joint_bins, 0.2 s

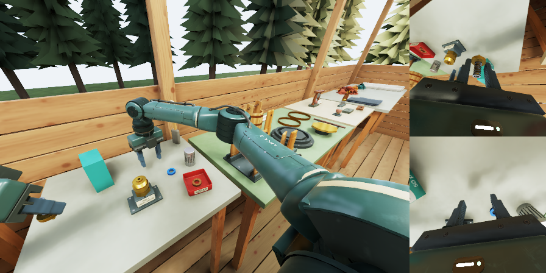R joints 92 20 -88 62 91 -94 -150, 583 -127 848, 0 1 -100, 22 -98 -1, 56. L joints 117 49 -94 128 93 -71 47, 405 100 956, 39 -28 -88, 57 82 0, 30. Torso joints 249. Base. Camera 104 -52 1202, 71 -50 -50, -57 -82 0

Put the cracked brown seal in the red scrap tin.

128 134 129 136 128 128 131 130 128 128 128 128 128 128 128 61 128 128 128 128
